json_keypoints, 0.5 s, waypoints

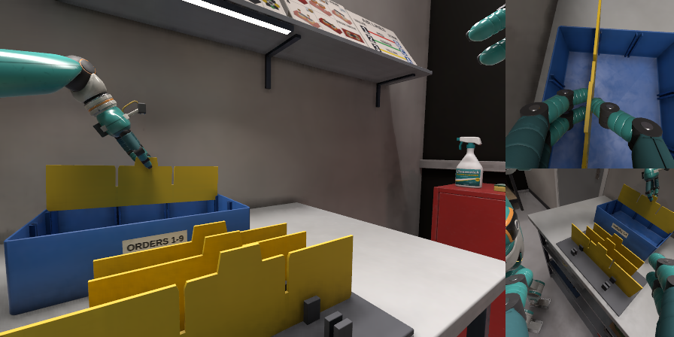R 377 -111 318, -3 85 -52, 97 16 20, 126, tips 0 -75 146, 12 74 147, -12 74 147. L 656 478 210, 48 -30 -83, -61 -79 -6, 0, tips 0 7 144, 12 -7 146, -12 -7 146. Base. Camera 194 30 236, 94 32 -7, 33 -95 0
{"right": {"points": [380.6, -213.0, 380.7, 306.1, -122.3, 303.4, 447.3, -99.1, 332.6], "thumb": [0.0, -74.9, 145.6], "index": [11.5, 73.6, 146.7], "middle": [-11.5, 73.6, 146.7]}, "left": {"points": [599.2, 514.3, 309.1, 650.2, 469.9, 209.5, 662.4, 485.7, 210.6], "thumb": [0.0, 7.4, 144.5], "index": [11.5, -7.1, 145.8], "middle": [-11.5, -7.1, 145.8]}, "base": [0.0, 0.0, 0.000]}

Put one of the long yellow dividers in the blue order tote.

{"right": {"points": [380.7, -213.2, 380.6, 306.2, -122.6, 303.3, 447.4, -99.3, 332.5]}, "left": {"points": [594.8, 517.7, 266.4, 647.8, 471.9, 168.5, 660.0, 487.7, 169.7], "thumb": [0.0, -18.7, 128.4], "index": [11.5, 14.5, 133.7], "middle": [-11.5, 16.1, 132.5]}, "base": [0.0, -0.2, 0.000]}
